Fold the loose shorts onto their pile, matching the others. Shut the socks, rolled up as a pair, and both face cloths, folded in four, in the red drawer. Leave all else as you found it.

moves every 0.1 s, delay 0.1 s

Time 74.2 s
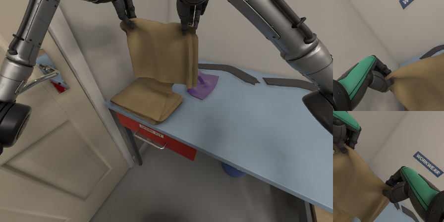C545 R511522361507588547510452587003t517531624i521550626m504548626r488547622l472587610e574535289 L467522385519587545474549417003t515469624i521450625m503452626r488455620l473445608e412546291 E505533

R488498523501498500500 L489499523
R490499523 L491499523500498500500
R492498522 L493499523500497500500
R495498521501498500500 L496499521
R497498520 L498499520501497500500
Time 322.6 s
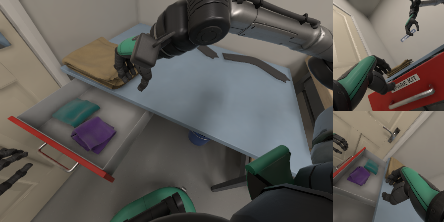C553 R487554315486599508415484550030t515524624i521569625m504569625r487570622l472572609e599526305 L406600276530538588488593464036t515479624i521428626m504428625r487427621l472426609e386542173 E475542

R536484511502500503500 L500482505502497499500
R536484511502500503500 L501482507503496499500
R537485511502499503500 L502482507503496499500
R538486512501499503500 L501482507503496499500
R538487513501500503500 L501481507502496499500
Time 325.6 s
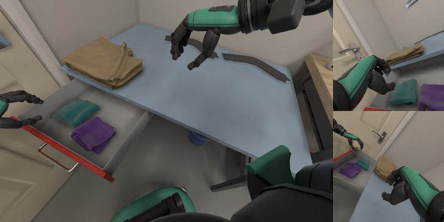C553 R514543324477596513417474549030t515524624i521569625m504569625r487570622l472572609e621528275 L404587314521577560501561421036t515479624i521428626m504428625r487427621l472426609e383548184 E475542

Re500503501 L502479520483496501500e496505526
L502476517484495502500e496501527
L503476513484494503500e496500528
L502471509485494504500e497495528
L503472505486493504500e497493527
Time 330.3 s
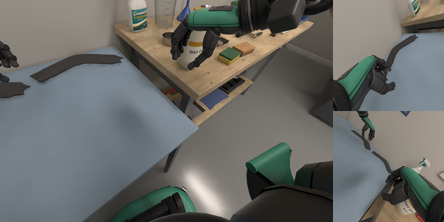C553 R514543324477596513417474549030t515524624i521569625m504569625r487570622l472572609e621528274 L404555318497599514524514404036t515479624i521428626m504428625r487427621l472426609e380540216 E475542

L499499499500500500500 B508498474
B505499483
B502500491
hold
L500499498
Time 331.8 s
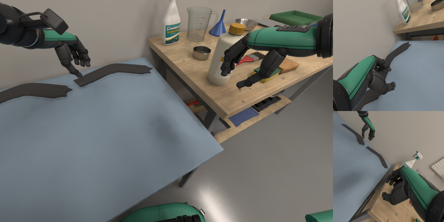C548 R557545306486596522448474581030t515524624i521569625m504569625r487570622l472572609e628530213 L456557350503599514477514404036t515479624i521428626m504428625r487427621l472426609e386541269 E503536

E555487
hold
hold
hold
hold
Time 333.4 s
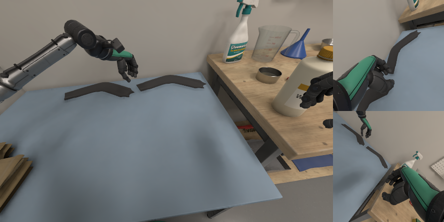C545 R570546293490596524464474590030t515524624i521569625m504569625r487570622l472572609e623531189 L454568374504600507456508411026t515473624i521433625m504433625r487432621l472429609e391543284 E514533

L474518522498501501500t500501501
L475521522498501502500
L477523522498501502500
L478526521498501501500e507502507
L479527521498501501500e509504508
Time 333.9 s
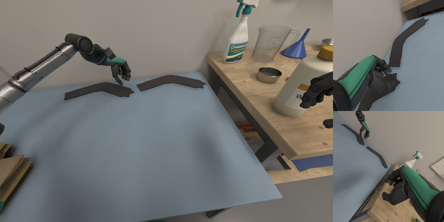C545 R570546293490596524464474590030t515524624i521569625m504569625r487570622l472572609e623531189 L443578384502600503454503411027t515474625i521433625m504432626r487432621l472429609e394546287 E514533

L479529521498501502500
L482529519498500502500
L488519513499500501500
L495507505
hold
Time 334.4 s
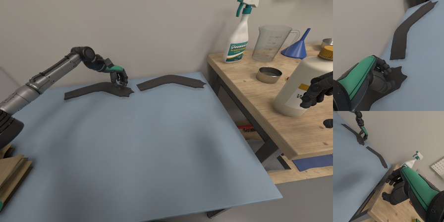C545 R570546293490597524464474590030t515524624i521569625m504569625r487570622l472572609e623531189 L435589391500600500453500412027t515474625i521433625m504432626r487432621l472429609e399548290 E514533

L500499499
hold
L500504503
L499511507
L498518508
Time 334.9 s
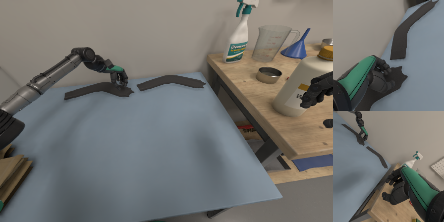C545 R570546293490596524464474590030t515524624i521569625m504569625r487570622l472572609e623531189 L435591392500600500453500412027t515474625i521433625m504432626r487432621l472429609e400549291 E514533

L499521505
L499517501
L500509499500500500500
hold
hold
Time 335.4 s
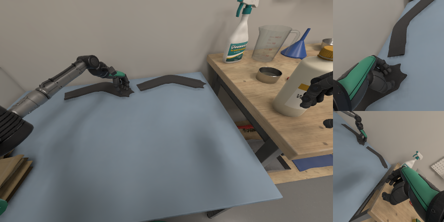C545 R570546293490596524464474590030t515524624i521569625m504569625r487570622l472572609e623531189 L434597393500600500453500412027t515474625i521433625m504432626r487432621l472429609e402551292 E514533

hold
L500500500
hold
L500500500
L501500500
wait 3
L500500500
L500501500
hold
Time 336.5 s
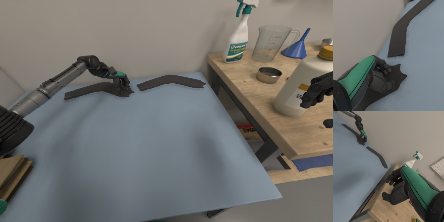C545 R570546293490596524464474590030t515524624i521569625m504569625r487570622l472572609e623531189 L435598393500600500453500412027t515474625i521433625m504432626r487432621l472429609e402551292 E514533

L500502500
L500502500
L500502500
L499502500
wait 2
Li500500501
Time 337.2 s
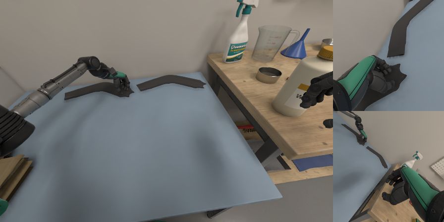C545 R570546293490596524464474590030t515524624i521569625m504569625r487570622l472572609e623531189 L435598394500600500453500412026t515474625i521433625m504433625r487432621l472429609e402552292 E514533

L500502499
Li500499501
hold
Li500499500
hold
L500503499
L503502492499502500500m501499500
L507502485499504500500
L510502480499506500500i500499500
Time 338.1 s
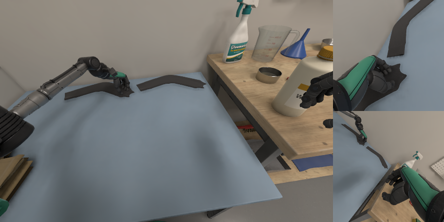C545 R570546293490596524464474590030t515524624i521569625m504569625r487570622l472572609e623531189 L436598392500600500452500412026t515474625i521433626m504432625r487432621l472429609e400552290 E514533

L510502479499506500500
L511502479499506500500
L511502480499506500500m499500500
L512502480499506500500
L512502480499506500500t499500500
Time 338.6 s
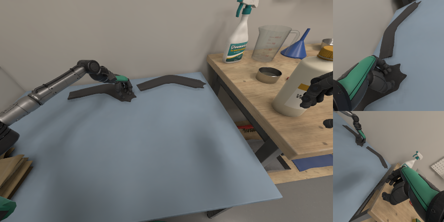C545 R570546293490596524464474590030t515524624i521569625m504569625r487570622l472572609e623531189 L441598382500600500444500417027t515474625i521432625m504432625r487432621l472429609e395552285 E514533

L512502480499506500500
L513502481499506500500
L513502481499505500500
L513502481499504500500m500501500
L513502481499504500500t501500500
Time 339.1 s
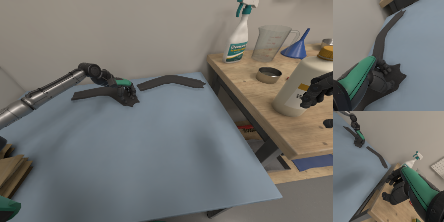C545 R570546293490596524464474590030t515524624i521569625m504569625r487570622l472572609e623531189 L447599373500600500436500423027t514474624i521433625m504432625r487432621l472429609e391551282 E514533

L514502482499504500500i501500500
L514502482500503500500
L514502482500503500500
L515502482499503500500i500499500
L516502482499504500500m500499500
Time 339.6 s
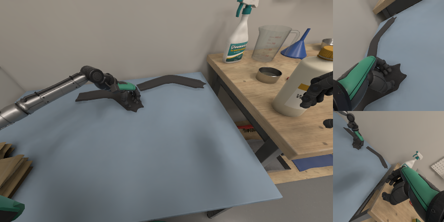C545 R570546293490596524464474590030t515524624i521569625m504569625r487570622l472572609e623531189 L454599365500600501432500427026t515474624i522433625m504433625r487432621l472429609e389551279 E514533

L516502482499503500500
L515502483499503500500
L515502484499503500500
L516502484499503500500i500499501
L517502484m501500501
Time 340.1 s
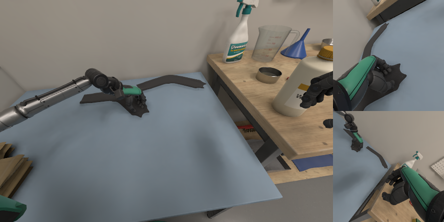C545 R570546293490596524464474590030t515524624i521569625m504569625r487570622l472572609e623531189 L462599357500600500428500430026t515473624i521433625m504433625r487432621l472429609e388551278 E514533

L517502484500501500500t500501500
L517502485500501500500
L517502485
L518502486m500499500
L519502486
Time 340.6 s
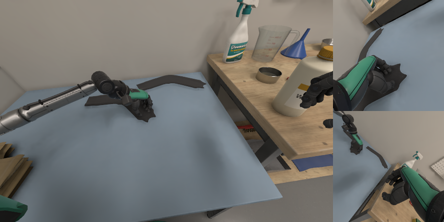C545 R570546293490596524464474590030t515524624i521569625m504569625r487570622l472572609e623531189 L470599350500600500427500431026t515474624i521433626m505433625r487432621l472429609e389552279 E514533

L519502486m499499500
L519502486
L519502487t500499500
L520502488i500498500
L520502488
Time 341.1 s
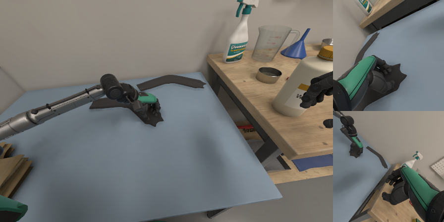C545 R570546293490596524464474590030t515524624i521569625m504569625r487570622l472572609e623531189 L480599344500600500427500431026t515474624i521433626m504433625r487432621l472429609e392555281 E514533

L520502488
L520502489499499500500
L520502489500498500500t500501500i500499500
L520502490500497501500
L521502490
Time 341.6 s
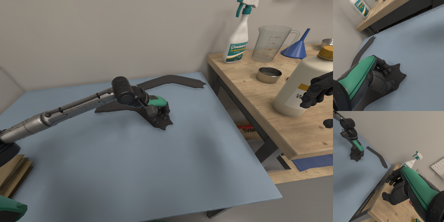C545 R570546293490596524464474590030t515524624i521569625m504569625r487570622l472572609e623531189 L489599339500600500428500430026t515474624i521433625m504433625r487432621l472429609e397558284 E514533

L521501490499498500500
L521501490500498500500
L521502491500497500500m501499501
L521502492500497500500t501500500
L521501492
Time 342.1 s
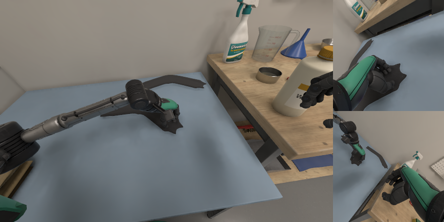C545 R570546293490596524464474590030t515524624i521569625m504569625r487570622l472572609e623531189 L500599334500600500432500427027t515474624i521433625m504433625r487432621l472429609e404563289 E514533

L521501492500498500500
L514502495
hold
hold
Lm499498501
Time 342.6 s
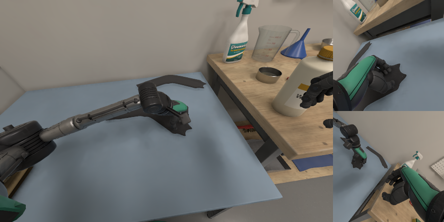C545 R570546293490596524464474590030t515524624i521569625m504569625r487570622l472572609e623531189 L506599332500600500433501426027t515474624i521432625m505433625r487432621l472429609e409565291 E514533

Lm499498500
L499493501499500501500t500505500i501494501m499492500r500495500l500496500
L498479503499501501500t500506500i501493501m500492500
L495469508500503501500i500494500m500494500
L491470513501505501500t500502500i500499500m501500500
L486475521502505501500i499501499m500502500
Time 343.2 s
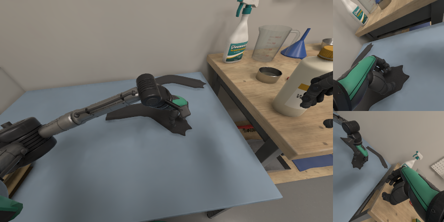C545 R570546293490596524464474590030t515524624i521569625m504569625r487570622l472572609e623531189 L504589335499600500431499428039t515479624i521426626m504425625r487427621l472426609e409561293 E514533

L482479527503505501500t500499500i500502500
L478482533503505501500
L475485536503505501500
L474488537503505501500
L474492537503504501500
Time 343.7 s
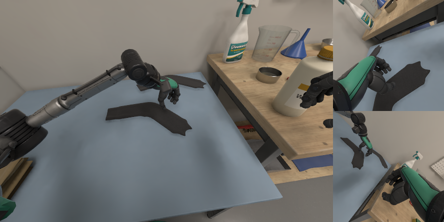C545 R570546293490596524464474590030t515524624i521569625m504569625r487570622l472572609e623531189 L495581349497600505425501434036t515479624i521428626m504427625r487427621l472426609e405556293 E514533

L476496536504505501500
L477498534504505501500e498493501
L477500533504505501500
L477501533503505502500
L477503534503506502500
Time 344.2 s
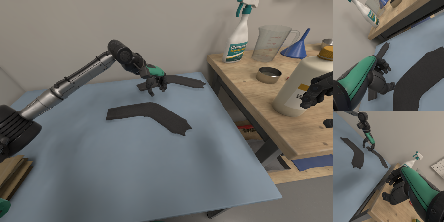C545 R570546293490596524464474590030t515524624i521569625m504569625r487570622l472572609e623531189 L482580367496599511420503440036t515479624i521428626m504427625r487427621l472426609e405553293 E514533

L477502534504506501500
L477503534504506501500
L478503534504505501500
L479505533504505502500
L479505532504505502500
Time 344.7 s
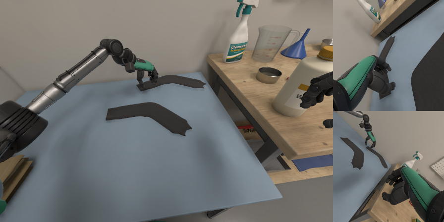C545 R570546293490596524464474590030t515524624i521569625m504569625r487570622l472572609e623531189 L471581384495598517414504449036t515479624i521428626m504427625r487427621l472426609e410553297 E514533

L480508531503505501500
L482513530502504501500
L482520529502503501500
L483524529502503501500
L487522522501503500500
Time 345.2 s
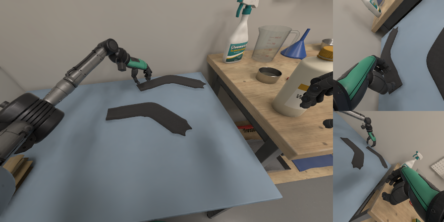C545 R570546293490596524464474590030t515524624i521569625m504569625r487570622l472572609e623531189 L461588399495598521411504456036t515479624i521428626m504427625r487427621l472426609e421551302 E514533

L494512512
hold
hold
hold
L501505501501500501500
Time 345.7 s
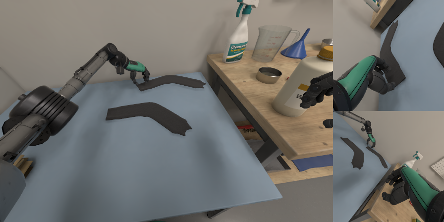C545 R570546293490596524464474590030t515524624i521569625m504569625r487570622l472572609e623531189 L458592404495598521410505458036t515479624i521428626m504427625r487427621l472426609e426550304 E514533

L503509502
L504512503501500500500
L503510504
L501507502
L501502501501500500500
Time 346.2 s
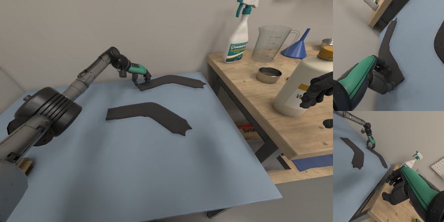C545 R570546293490596524464474590030t515524624i521569625m504569625r487570622l472572609e623531189 L459597405495597522410505458036t515479624i521428626m504427625r487427621l472426609e428551305 E514533

L500500500
hold
hold
L500501500
L500502500
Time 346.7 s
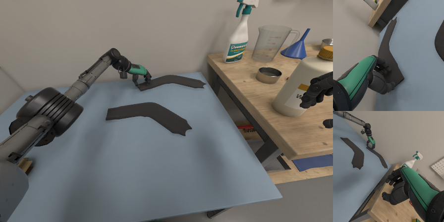C545 R570546293490596524464474590030t515524624i521569625m504569625r487570622l472572609e623531189 L459597405495597523410505458036t515479624i521428626m504427625r487427621l472426609e428551305 E514533

L500503500
L500503500
L500503501
L500504501
hold
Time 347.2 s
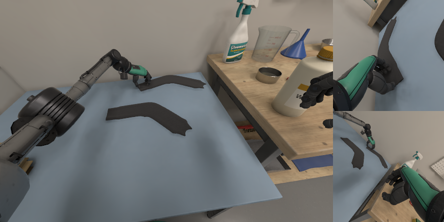C545 R570546293490596524464474590030t515524624i521569625m504569625r487570622l472572609e623531189 L460598406495597523410505458036t515479624i521428626m504427625r487427621l472426609e429551305 E514533

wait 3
L499504500
hold
Lt501500500
Li499500499
hold
Lt501498501i500504500m500503500r500502500l500503500
Lt501496500m500505500r500504500l500506500
Lm500505500r500504500
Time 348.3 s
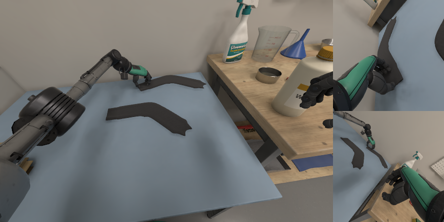C545 R570546293490596524464474590030t515524624i521569625m504569625r487570622l472572609e623531189 L460598406494597523410505457033t514478625i521430625m504430625r487428621l472428609e429551305 E514533

Lt501495500i500505500m500505500r500504500l500505500
Li500505500m500505500r500504500l500505500
Lt501496500i500506500m500505500r500504500l500505500
Lt501495500i500506500m500505500r500504500l500505500
Lt501495500i500506500m500505500r500504500l500505500
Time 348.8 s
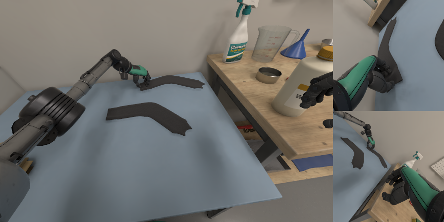C545 R570546293490596524464474590030t515524624i521569625m504569625r487570622l472572609e623531189 L460598406495597523410505458021t514473624i521437626m504437625r487435621l472436609e429551305 E514533

Lt501495500i500506500m500505500r500504500l500505500
Lt501495500i500506500m500506500r500504500l500505500
Lt501495500i500506500m500506500r500504500l500505500
Lt501495500i500507500m500506500r500504500l500505500
L498504500t501495500i500507499m500506500r500504500l500505500
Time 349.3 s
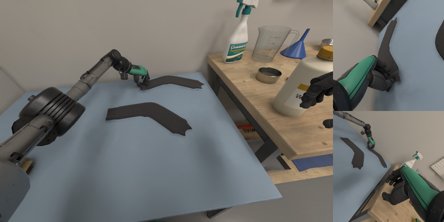C545 R570546293490596524464474590030t515524624i521569625m504569625r487570622l472572609e623531189 L460598406495597524410506458006t515466624i521445626m504446626r487441621l472444609e429551305 E514533

Lt500495500i500508498m500506500r500504500l500505500
Lt500495500m500506499r500505500l500505500
Lt500494499r500505500l500504500
Lt501491497i499505498r500506500
L499505500t503474489i498515494m501508496r500507500
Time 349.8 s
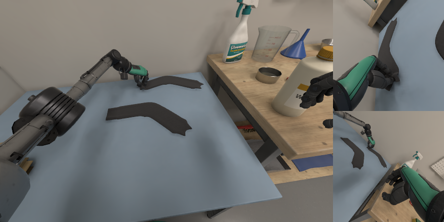C545 R570546293490596524464474590030t515524624i521569625m504569625r487570622l472572609e623531189 L460598406495597523410506458000t515463625i521449626m504451626r487448621l472450609e429551305 E514533

Lt505460479i497523489m502513493
L499504500t507456474i499526486m502514492
hold
Li498526486
hold
hold
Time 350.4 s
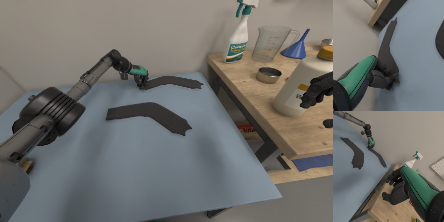C545 R570546293490596524464474590030t515524624i521569625m504569625r487570622l472572609e623531189 L460598406495597524410506458000t515460624i521449626m503453625r487453621l472451609e429551305 E514533

L499505500
hold
hold
L499504500
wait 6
L499505499
hold
hold
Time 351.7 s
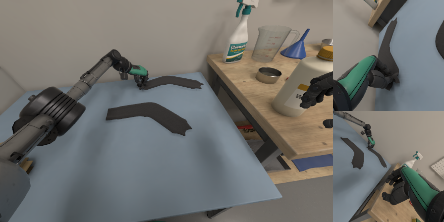C545 R570546293490596524464474590030t515524624i521569625m504569625r487570622l472572609e623531189 L460598406495597524410506458000t515460624i521449626m503453625r487453621l472451609e429551305 E514533

hold
L500493497500500500500
L502482494501501500500
L504473492503501499500
L506471490503502499500
L508471490504502498500
